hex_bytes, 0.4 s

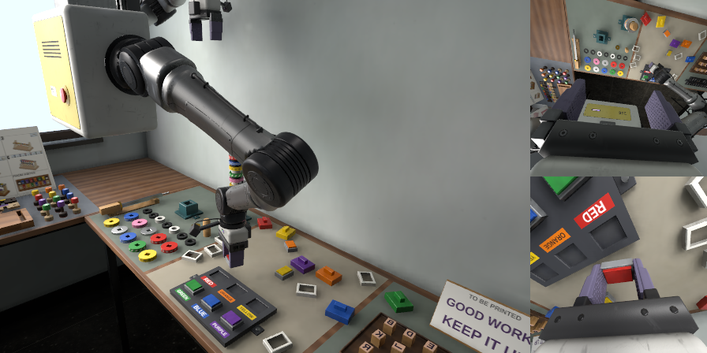R -78 524 804, 0 100 0, -41 0 91, 43. L -185 -55 1132, 0 100 0, 69 0 -73, 94. Base. Camera 583, 1 34 94, 100 -2 0

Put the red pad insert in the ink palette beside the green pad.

9BA7BD83D8067F94B795B800800800800800800000800800800
